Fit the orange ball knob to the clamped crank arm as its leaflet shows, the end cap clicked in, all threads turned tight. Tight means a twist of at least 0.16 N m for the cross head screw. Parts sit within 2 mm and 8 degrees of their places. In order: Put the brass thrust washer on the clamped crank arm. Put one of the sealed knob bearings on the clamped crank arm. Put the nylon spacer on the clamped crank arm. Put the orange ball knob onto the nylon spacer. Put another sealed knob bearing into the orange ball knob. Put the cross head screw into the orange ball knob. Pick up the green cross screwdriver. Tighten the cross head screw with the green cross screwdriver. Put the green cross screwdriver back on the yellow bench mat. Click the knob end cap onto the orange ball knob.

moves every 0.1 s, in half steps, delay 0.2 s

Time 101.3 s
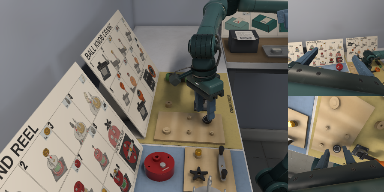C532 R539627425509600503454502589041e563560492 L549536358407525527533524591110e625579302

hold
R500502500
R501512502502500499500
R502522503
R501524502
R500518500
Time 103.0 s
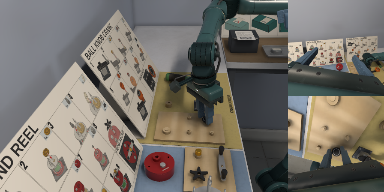C532 R539632426510599503454501589027e563563492 L549536358407525527533524591110e625579302

hold
R500474503499504506500
R501450512496510512500e508460529
R509438538495514521500e519456565
R519444565494518523500e532460595
R524452583493520525500
R524460590493520525500
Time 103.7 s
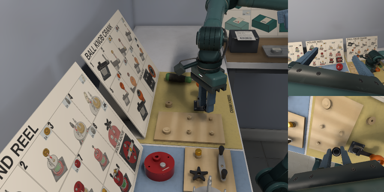C532 R540622431499600500461499592027e565557499 L549536358407525527533523591110e626579302

R527468594493520525500
R527478594493518522500
R524494583495516521500
R519506569497514517500
R514510551496512512500
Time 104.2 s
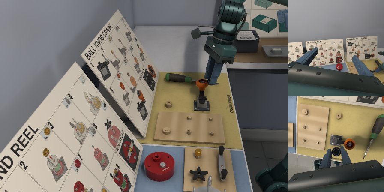C532 R547614455476597495478500598027e580553527 L549536358407525527533524591110e626579302

R510508535499508508500
R505506521499504506500
R502504510
R501502504
hold
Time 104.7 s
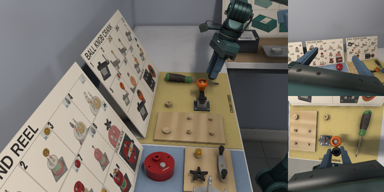C532 R550615465467594495485500599027e591557539 L549536358407525527533524591110e626579302

hold
R490502500
R477502499
R469504497
R468504496
R474504494
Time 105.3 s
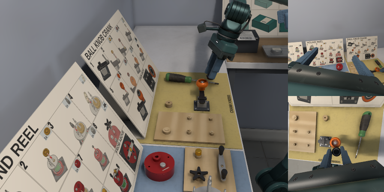C532 R548616466467594495485500599027e591557539 L549536358407525527533524591110e626579302

R480504497
R490506500
R496508501
R500508500
R500506500
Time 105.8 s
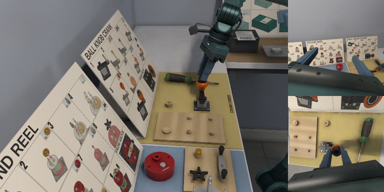C532 R542617465467594495485500599027e589558537 L549536358407525527533524591110e626579302

R500504500
R500504500e500496500
Re500496500
hold
hold
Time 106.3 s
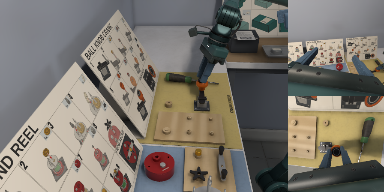C532 R542619465467594495485500599027e589558537 L549536358407525527533524591110e626579302

R500504500
R500508500
R500510500
R500514500
R500518500
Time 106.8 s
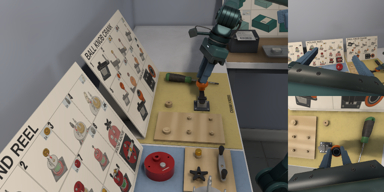C532 R542619465467594495485500599027e588558537 L549536358407525527533524591110e626579302

R500518500
hold
hold
R500508500
R500500500
R500496500
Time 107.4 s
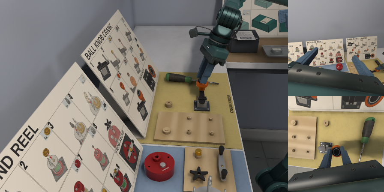C532 R541619465466594495485500599027e588558537 L549536358407525527533524591110e626579302

R500494500
R500494500
hold
hold
R500496500500502503512
hold
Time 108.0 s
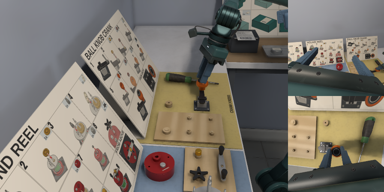C532 R541619465467594495485500599027e588558537 L548536358407525527533524591110e626579302

R501496502500500500500
hold
R500502500
hold
hold
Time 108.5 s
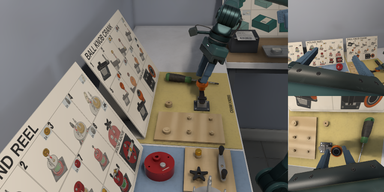C532 R541618465466594495486500599039e589558537 L549536358407525527533524591110e626579302

hold
R506480508500506497500
R511458522500512497500
R522448546500518497500
R534452569499520496500
R540456582500522493500
R539458580500522493500
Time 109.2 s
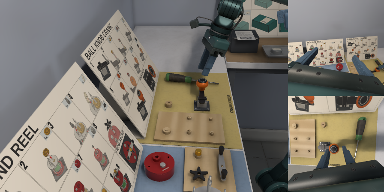C532 R544612469467594498493500600039e592557540 L549536358407525527533524591110e626579302

R534462569501520494500
R526470555502516496500
R518482536500510497500
R511488522500506497500
hold
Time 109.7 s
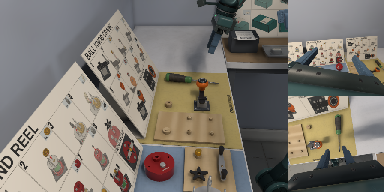C532 R553601488472596503511500599039e608559550 L549536358407525527533524591110e626579302

hold
hold
hold
hold
hold
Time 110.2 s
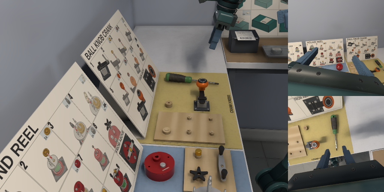C532 R554599491473596504514500599039e611560551 L549536358407525527533524591110e626579302

hold
hold
hold
hold
hold
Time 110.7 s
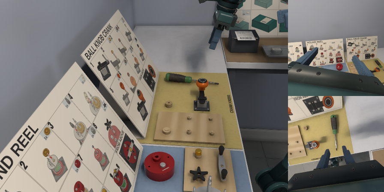C532 R554599491473596504514500599039e610560551 L549536358407525527533524591110e626579302

done
